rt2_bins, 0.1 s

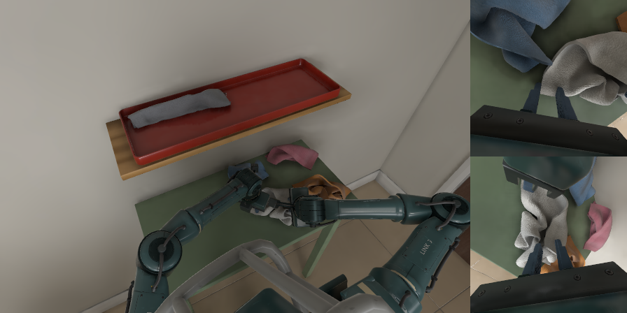R 404 -325 61, 53 -22 -82, 76 -30 58, 26. L 475 -216 22, 15 -18 -97, -79 -62 -1, 30. Base. Camera 53 44 836, 60 -29 -75, -44 -90 -1

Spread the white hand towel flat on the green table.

0 130 127 125 128 128 128 195 128 127 126 128 128 128 186 128 128 128
